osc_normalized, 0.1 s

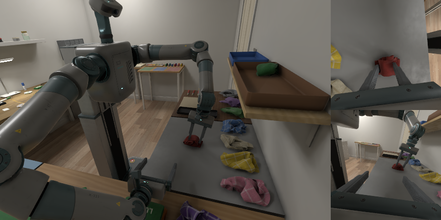R 401 -303 854, 0 97 -24, 100 0 -1, 125. L 523 -28 801, -19 2 -98, -98 8 19, 51. Camera 591 -769 1377, -27 85 -46, 96 28 -5

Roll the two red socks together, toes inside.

[0.000, 0.000, 0.000, 0.000, 0.000, 0.000, -0.96, 0.002, 0.000, -0.002, -0.009, -0.106, 0.000, 0.20]
